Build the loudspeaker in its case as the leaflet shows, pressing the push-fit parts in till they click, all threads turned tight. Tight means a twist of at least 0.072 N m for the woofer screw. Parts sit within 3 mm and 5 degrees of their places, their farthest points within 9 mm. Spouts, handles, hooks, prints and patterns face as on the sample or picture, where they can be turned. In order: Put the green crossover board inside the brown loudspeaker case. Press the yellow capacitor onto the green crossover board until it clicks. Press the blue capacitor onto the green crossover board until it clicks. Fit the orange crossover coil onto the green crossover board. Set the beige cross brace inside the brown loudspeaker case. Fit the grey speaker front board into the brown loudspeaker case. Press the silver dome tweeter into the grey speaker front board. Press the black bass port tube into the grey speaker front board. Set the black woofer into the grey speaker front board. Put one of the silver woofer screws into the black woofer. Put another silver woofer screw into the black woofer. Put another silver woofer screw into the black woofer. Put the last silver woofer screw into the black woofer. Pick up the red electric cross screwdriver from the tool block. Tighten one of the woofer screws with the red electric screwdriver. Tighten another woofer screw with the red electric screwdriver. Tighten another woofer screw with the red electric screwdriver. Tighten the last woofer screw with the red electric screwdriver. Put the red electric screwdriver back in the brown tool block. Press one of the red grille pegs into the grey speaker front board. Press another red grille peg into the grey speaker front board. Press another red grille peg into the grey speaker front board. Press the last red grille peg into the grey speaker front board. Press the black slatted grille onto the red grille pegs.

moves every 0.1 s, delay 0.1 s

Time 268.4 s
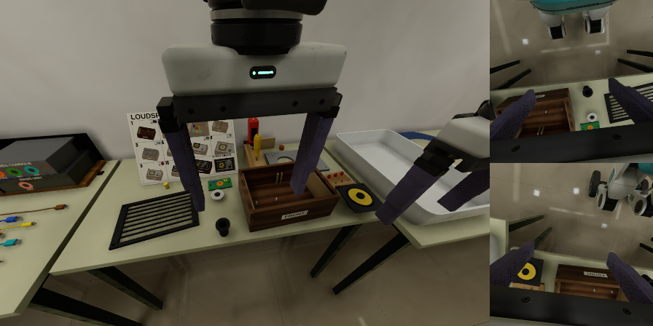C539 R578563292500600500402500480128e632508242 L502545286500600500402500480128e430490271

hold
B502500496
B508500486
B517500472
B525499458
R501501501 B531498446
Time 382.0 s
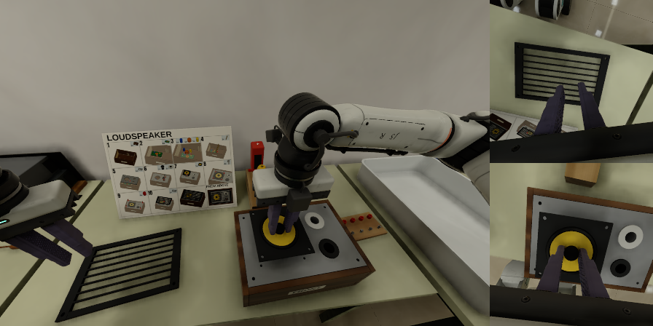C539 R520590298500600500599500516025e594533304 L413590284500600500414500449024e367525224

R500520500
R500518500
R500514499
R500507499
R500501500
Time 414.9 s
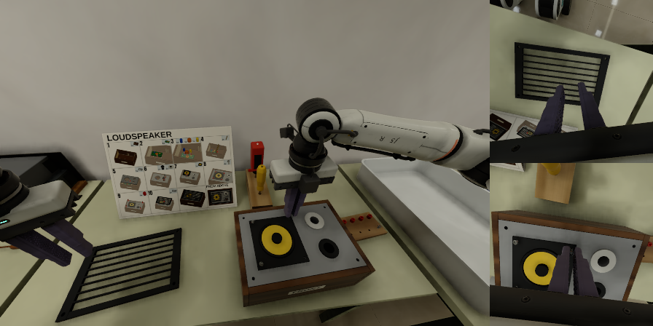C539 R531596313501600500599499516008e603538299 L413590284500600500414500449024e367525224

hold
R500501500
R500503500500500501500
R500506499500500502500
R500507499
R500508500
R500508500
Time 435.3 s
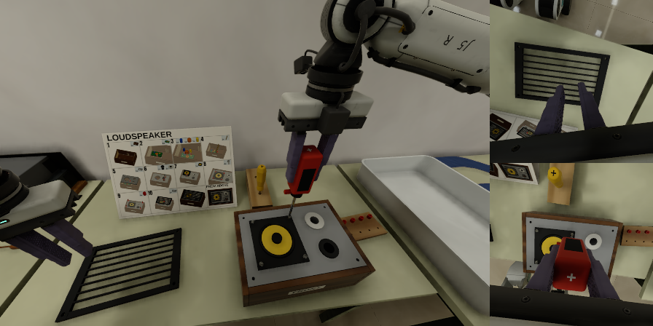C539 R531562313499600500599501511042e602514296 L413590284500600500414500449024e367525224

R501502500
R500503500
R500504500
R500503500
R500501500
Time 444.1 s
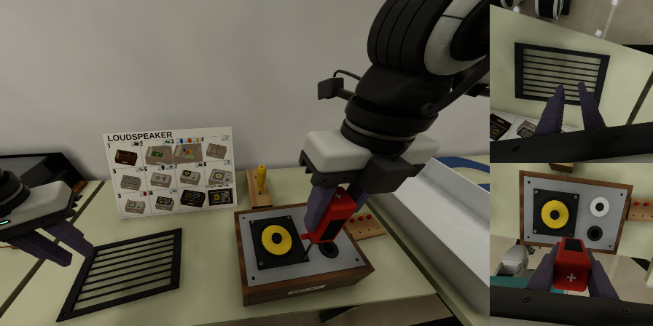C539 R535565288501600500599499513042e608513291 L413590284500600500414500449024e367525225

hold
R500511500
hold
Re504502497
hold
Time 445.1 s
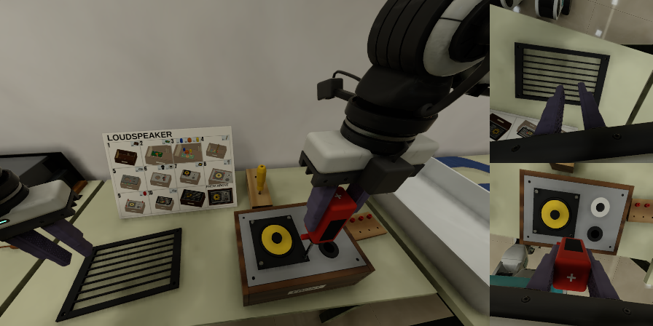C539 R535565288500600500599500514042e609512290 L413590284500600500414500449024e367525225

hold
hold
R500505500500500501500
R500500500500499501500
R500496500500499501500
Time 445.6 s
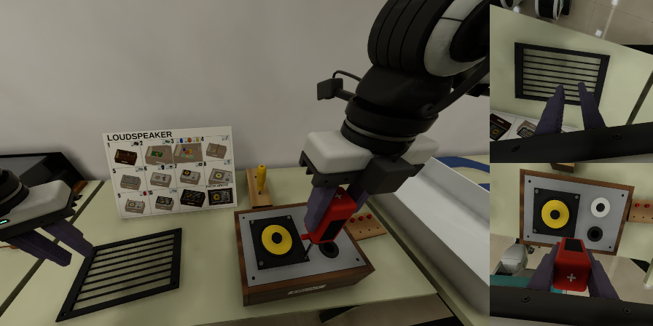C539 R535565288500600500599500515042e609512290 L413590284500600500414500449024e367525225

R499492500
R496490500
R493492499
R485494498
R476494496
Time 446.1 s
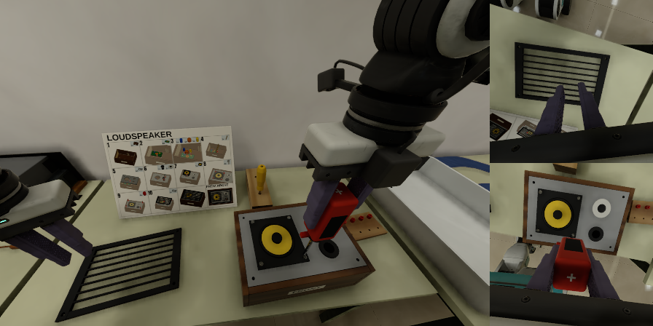C539 R534562288499600500599501516042e607511291 L413590284500600500414500449024e367525224

R466494495500501500500
R460496494
R462499494500501500500
R468500495
R478500497
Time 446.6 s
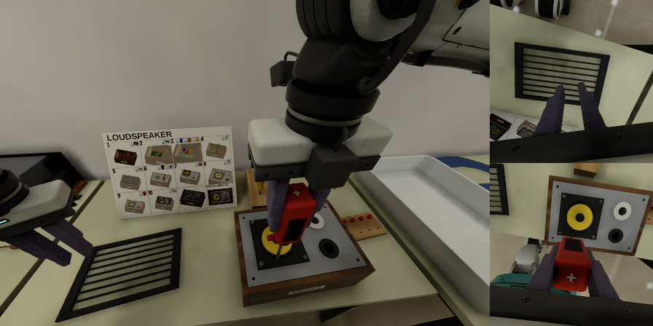C539 R515560284500600500599500514042e586503299 L413590284500600500414500449024e367525224

R487501498
R494501499
hold
hold
hold
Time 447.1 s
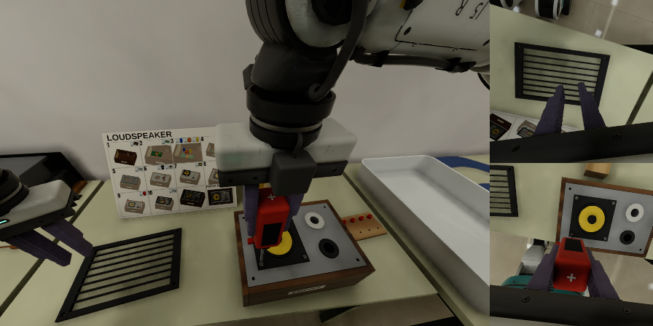C539 R509561284500600500599500514042e582502300 L413590284500600500414500449024e367525224

R501501500
R501504500
R501505500499501500500
R500505500
R500505500e500499499
R500504499
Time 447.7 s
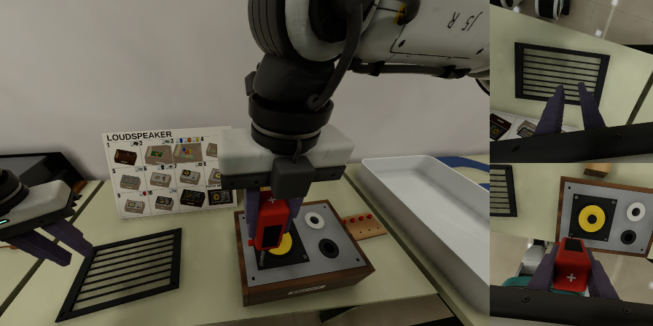C539 R509563284500600499599501513042e583503301 L413590284500600500414500449024e367525224

hold
hold
R500500500
hold
R500501500500500500500
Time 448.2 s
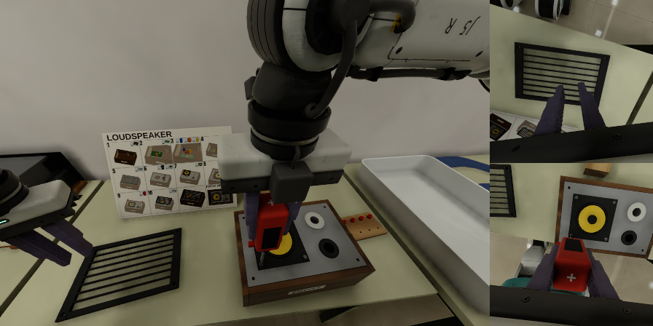C539 R510564284500600500599500513042e583502300 L413590284500600500414500449024e367525224

R500505500
R500509500
R500509500
R500510500
hold
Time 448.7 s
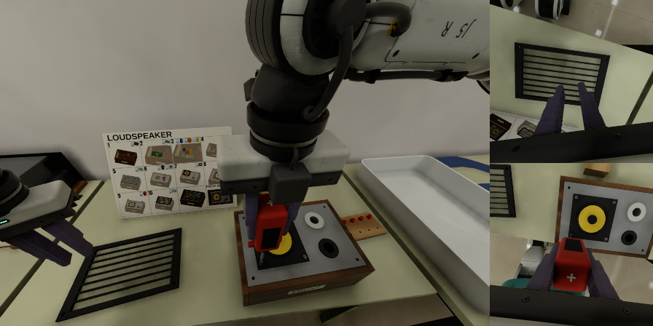C539 R509564284500600500599500513042e582503301 L413590284500600500414500449024e367525225

hold
hold
hold
hold
R500510500
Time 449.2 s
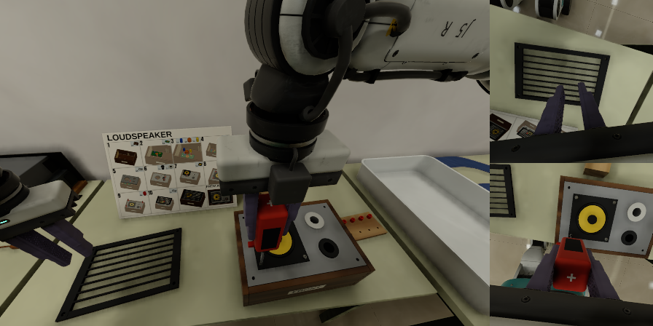C539 R509564284500600500599500513042e582503301 L413590284500600500414500449024e367525225

hold
hold
R501510500
hold
hold
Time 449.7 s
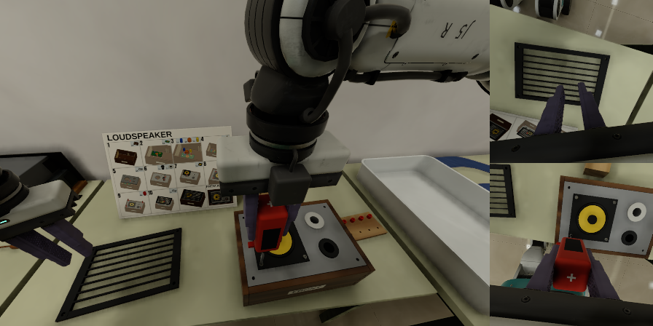C539 R509565284500600501599500513042e582503301 L413590284500600500414500449024e367525225

R500510501
hold
hold
hold
hold
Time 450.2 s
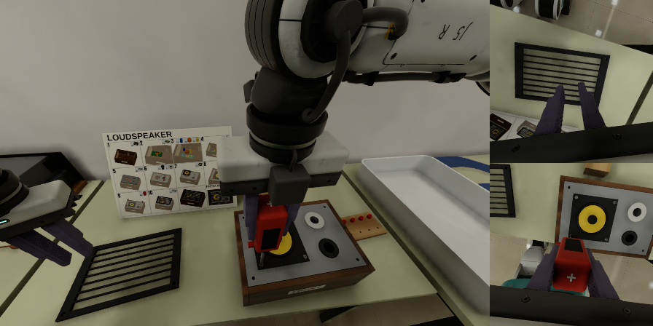C539 R509565284500600500599500513042e582503301 L413590284500600500414500449024e367525225

R500510500
hold
hold
hold
hold
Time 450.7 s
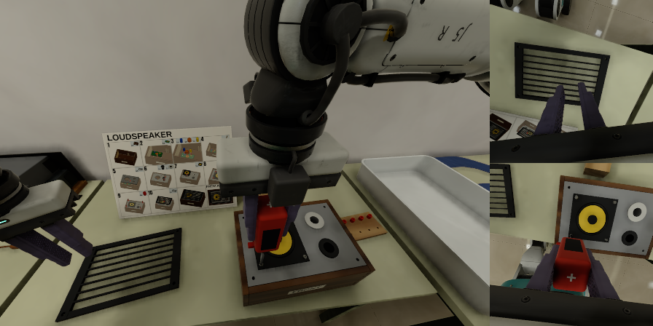C539 R509565284500600500599500513042e582503301 L413590284500600500414500449024e367525225

hold
hold
hold
R501510500
hold
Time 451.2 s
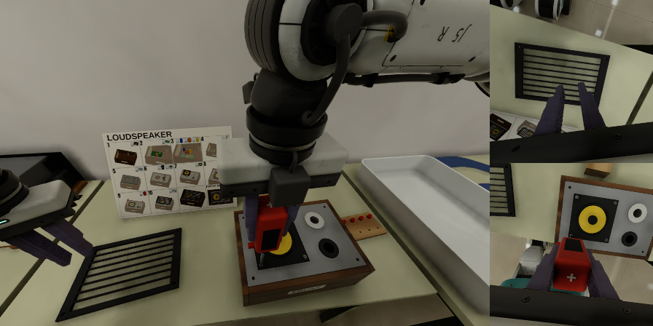C539 R509565284500600500599500515042e582503301 L413590284500600500414500449024e367525225

hold
hold
R500505501499500500500
R500500500499498500500
R500496500
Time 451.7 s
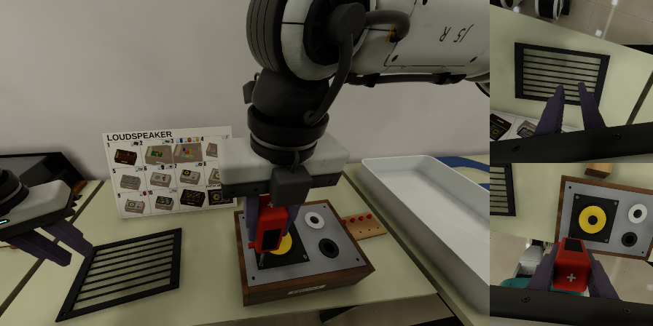C539 R510565284500600500599500516042e583503301 L413590284500600500414500449024e367525225

R500492500
R500489503
R499491507
R498494515
R496494524
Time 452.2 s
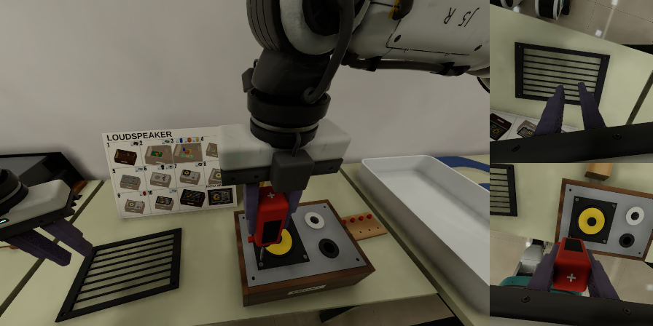C539 R509561286500600500599500517042e583503300 L413590284500600500414500449024e367525224

R495495534500501500500
R494496540
R494499538501501500500
R495501532
R497501522
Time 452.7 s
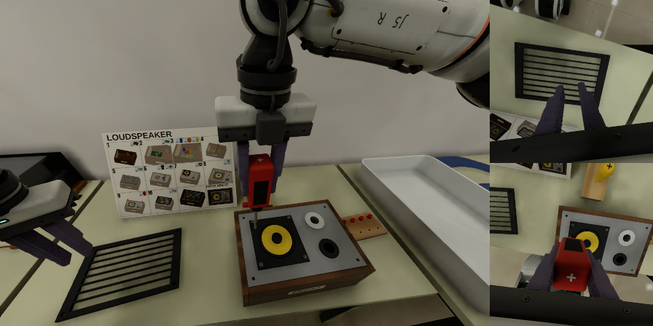C539 R506560304500600499599500515042e581506302 L413590284500600500414500449024e367525224

R498501513
R499500506
hold
hold
R500501499
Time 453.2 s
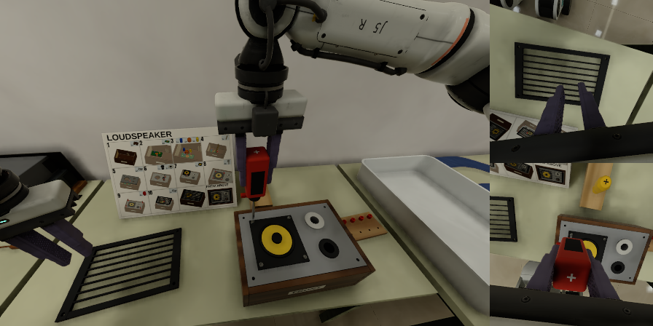C539 R506561310500600500599500515042e579507303 L413590284500600500414500449024e367525224

R500504499
R500505499
R500505500
R500504500
R500503500
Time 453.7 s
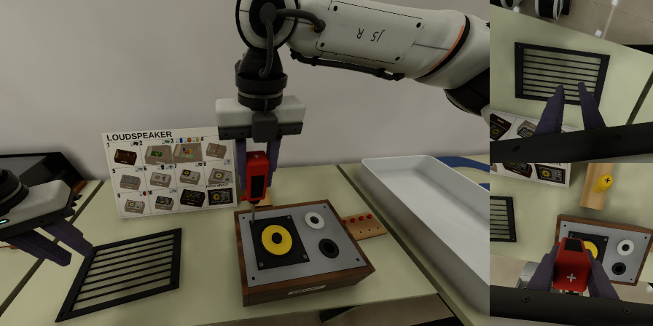C539 R506563309500600500599500515042e580508304 L413590284500600500414500449024e367525224

hold
hold
R500500499
hold
R500501500
R500505500
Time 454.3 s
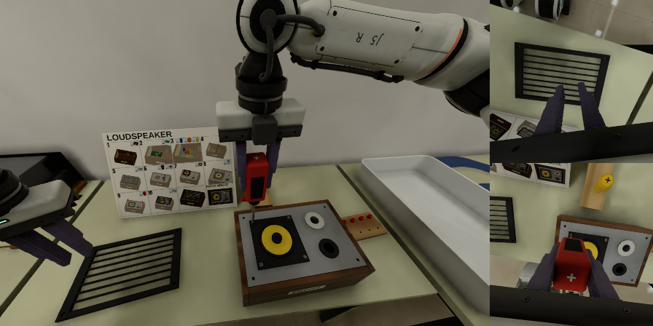C539 R506564309500600500599500515042e580508304 L413590284500600500414500449024e367525224

R500509500
R500510500
R500511500
hold
hold
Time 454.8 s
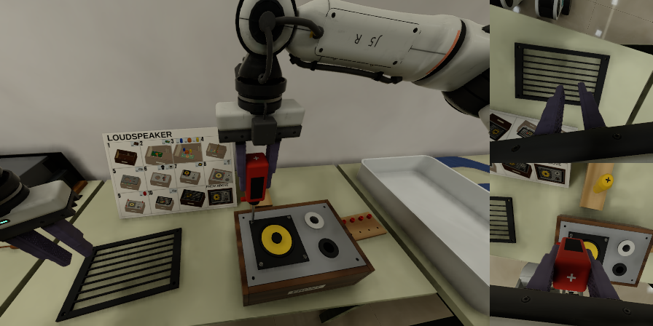C539 R506564310500600501599500515042e580508304 L413590284500600500414500449024e367525225

hold
hold
R500511500
hold
hold
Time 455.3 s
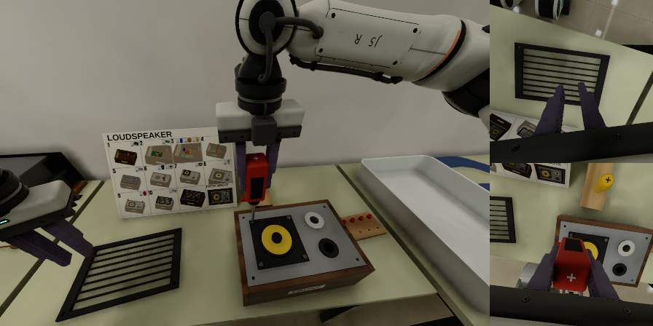C539 R505564310500600501599500515042e580508304 L413590284500600500414500449024e367525225

hold
R500511500
hold
hold
hold
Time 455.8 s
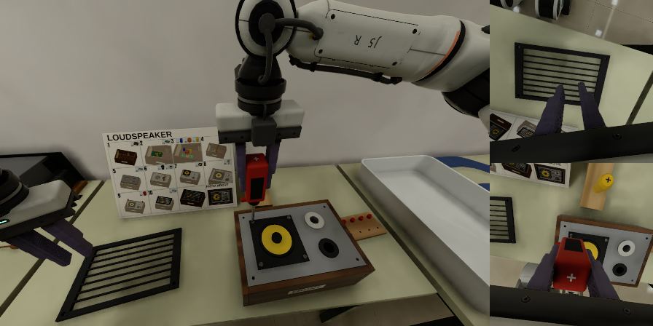C539 R505564310500600501599500515042e580509304 L413590284500600500414500449024e367525225

hold
hold
hold
R500511500
hold
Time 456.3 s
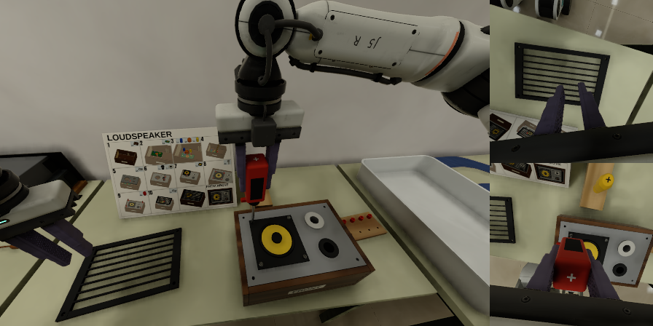C539 R505565310500600501599500515042e580509304 L413590284500600500414500449024e367525225

hold
hold
hold
hold
hold
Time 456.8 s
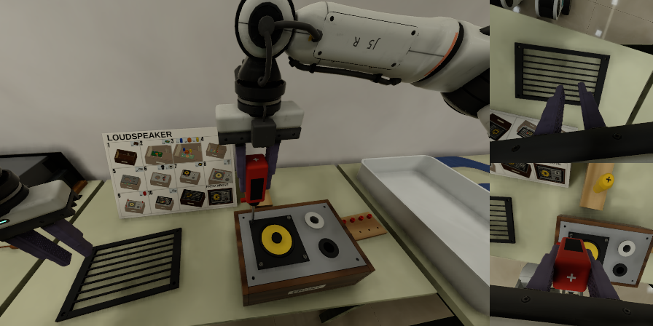C539 R505565310500600501599500515042e580509304 L413590284500600500414500449024e367525225

hold
hold
R500509500
hold
hold
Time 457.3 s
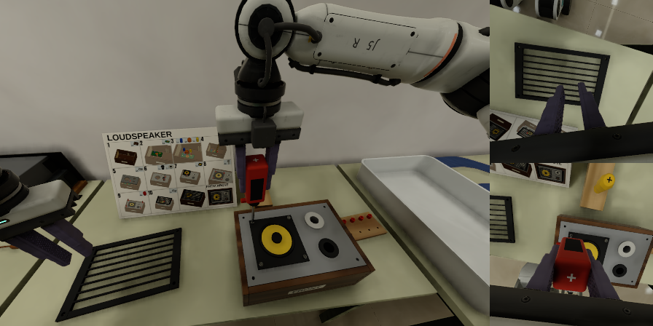C539 R505565309500600501599500517042e580509304 L413590284500600500414500449024e367525225

hold
hold
hold
hold
R500505500499500500500
R501500500499498500500
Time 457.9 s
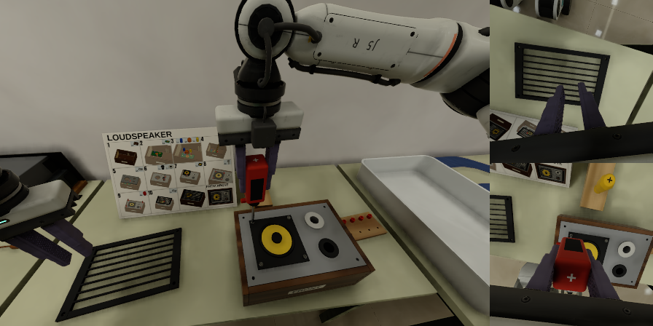C539 R505565309500600501599500517042e579509304 L413590284500600500414500449024e367525225

R501495500
R500492500e501494498
R499490502
R496493505
R492496514
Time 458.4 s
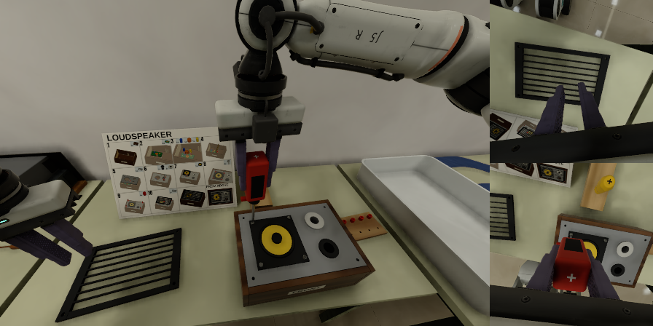C539 R505563310500600500598500519042e579508304 L413590284500600500414500449024e367525225

R488497522500501500500
R483500530
R480503538501501501500
R479505543501502501500
R482506544
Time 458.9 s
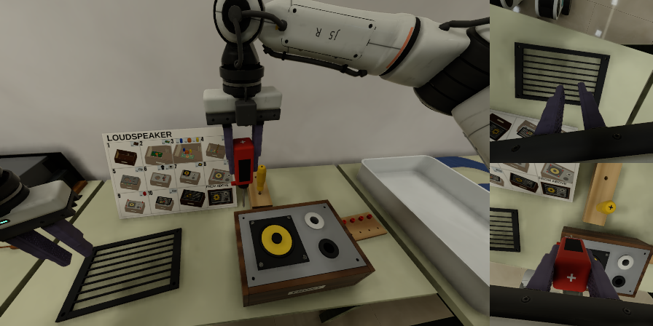C539 R498563323500600499599500517042e570509306 L413590284500600500414500449024e367525224

R491507544501502500500
R501507544
R514507542
R524507541501502500500
R529508539
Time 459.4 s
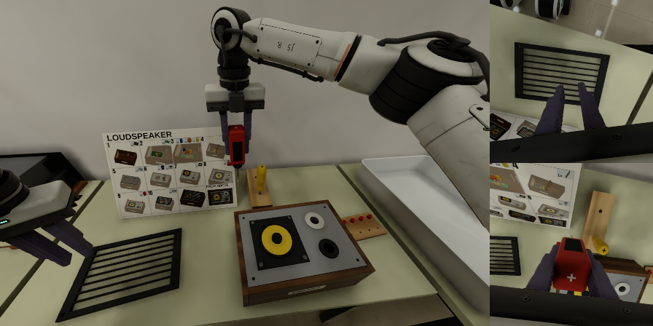C539 R496567346500600499599500515042e559513308 L413590284500600500414500449024e367525224

R530509536501502500500
R526508529
R520508522
R512506514
R506504508
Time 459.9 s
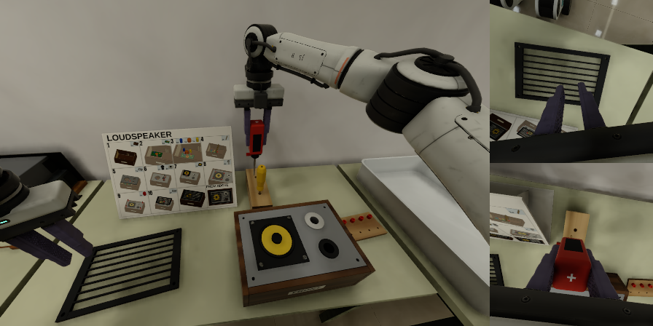C539 R510572364500600500599500512042e560517309 L413590284500600500414500449024e367525224

R502502503
hold
hold
hold
R500502499
R499506499
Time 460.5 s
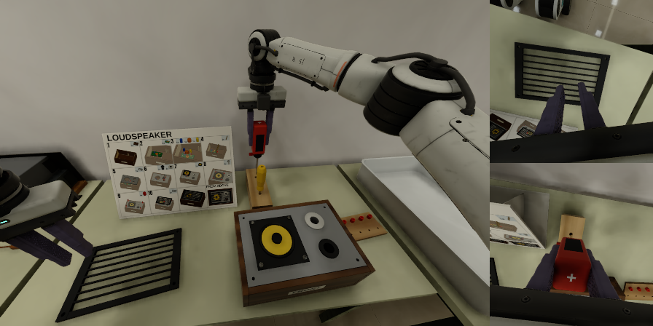C539 R511573366500600500599500512042e560518309 L413590284500600500414500449024e367525224

R499509499501501501500
R500509500
R500509500500500500500
R500509500
R499509500
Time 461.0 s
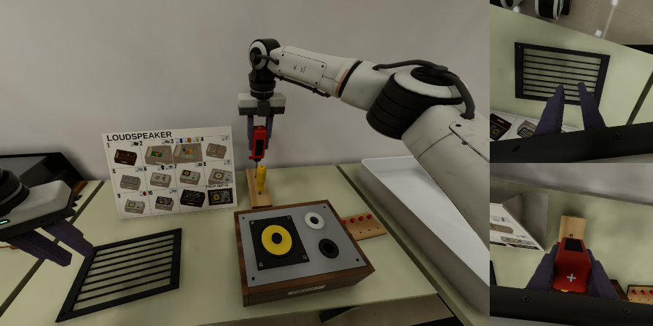C539 R511578366500600501599500511042e562520310 L413590284500600500414500449024e367525224

R500507500
R501503499
hold
R500499500
hold
